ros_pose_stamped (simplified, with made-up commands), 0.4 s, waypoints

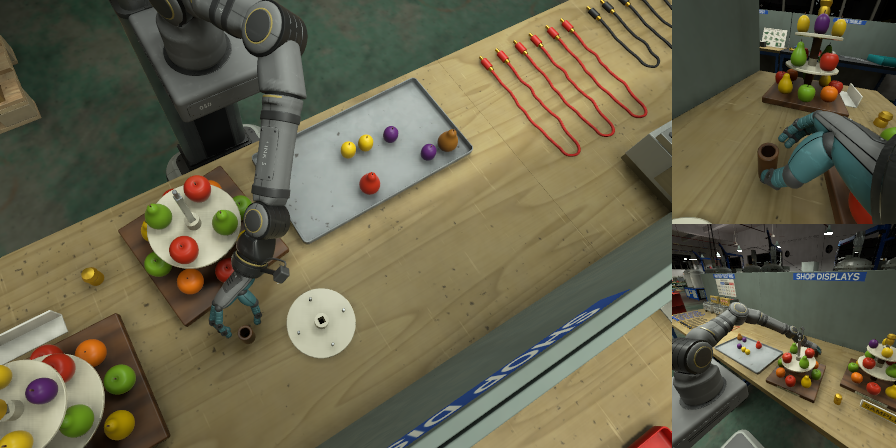R 646 -188 56, 61 -9 -79, -14 -99 0, 44, tips 13 11 105, 18 67 105, 3 68 105. Base. Camera 833 -153 909, -30 24 -92, 51 86 6
pose: {position: {x: 0.6462, y: -0.1883, z: 0.0558}, orientation: {x: 0.944, y: -0.065, z: 0.323, w: 0.023}}
gripper: {position: 0.0440}
thumb: {thumb_x: 0.0127, thumb_y: 0.0110, thumb_z: 0.1047}
index: {index_x: 0.0176, index_y: 0.0674, index_z: 0.1054}
middle: {middle_x: 0.0035, middle_y: 0.0677, middle_z: 0.1054}
base: {forward: 0.0000, left: 0.0000, turn_left: 0.000}

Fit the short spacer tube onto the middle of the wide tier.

pose: {position: {x: 0.6569, y: -0.1895, z: 0.0423}, orientation: {x: 0.944, y: -0.064, z: 0.324, w: 0.023}}
gripper: {position: 0.0444}
thumb: {thumb_x: 0.0120, thumb_y: 0.0109, thumb_z: 0.1047}
index: {index_x: 0.0176, index_y: 0.0677, index_z: 0.1054}
middle: {middle_x: 0.0027, middle_y: 0.0675, middle_z: 0.1052}
